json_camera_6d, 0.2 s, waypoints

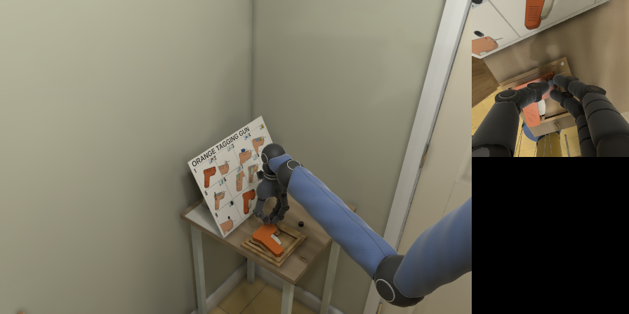R 121 214 1457, 1 83 55, 90 -25 36, 3, tips 0 -13 177, 15 14 179, -15 10 177. Base. Camera 1056, -1 -83 -56
{"arm": {"position": [0.121, 0.214, 1.457], "rotation": [-0.443, -0.494, 0.748, 0.896, -0.252, 0.365], "gripper": 0.003, "thumb": [0.000, -0.013, 0.177], "index": [0.015, 0.014, 0.179], "middle": [-0.015, 0.010, 0.177]}, "base": [0.000, 0.000, 0.000]}

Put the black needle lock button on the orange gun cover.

{"arm": {"position": [0.121, 0.218, 1.460], "rotation": [-0.443, -0.495, 0.748, 0.896, -0.252, 0.365], "gripper": 0.000, "thumb": [0.000, -0.011, 0.176], "index": [0.015, 0.010, 0.178], "middle": [-0.015, 0.010, 0.177]}, "base": [0.000, 0.000, 0.000]}
